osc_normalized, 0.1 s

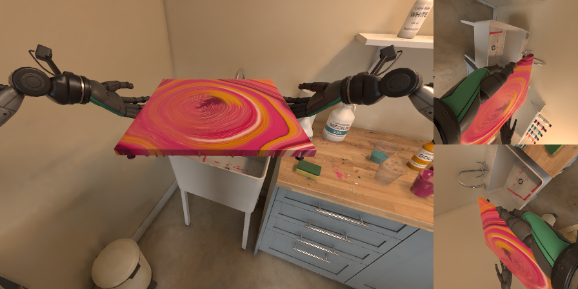R 570 -190 489, 51 85 14, 43 -11 -90, 15, tips 69 88 87, 30 114 118, 6 122 125, -19 114 119, -43 97 103. L 571 192 489, 50 -86 13, -43 -11 90, 16, tips 69 -87 87, 30 -114 118, 5 -122 125, -19 -115 119, -43 -98 103. Base. Head 0 38. Camera 89 -1 665, 79 0 -62, 0 -100 0

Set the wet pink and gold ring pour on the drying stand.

[0.000, 0.000, 0.000, 0.000, 0.000, 0.000, 0.70, 0.000, 0.000, 0.000, 0.000, 0.000, 0.000, 0.000, 0.000, 0.000, 0.000, 0.000, 0.000, 0.000, 0.000, 0.000, 0.000, 0.000, 0.000, 0.000, 0.000, 0.000, 0.70, 0.000, 0.000, 0.000, 0.000, 0.000, 0.000, 0.000, 0.000, 0.000, 0.000, 0.000, 0.000, 0.000, 0.000, 0.000, -0.021, 0.015, 0.009, 0.000, 0.000]
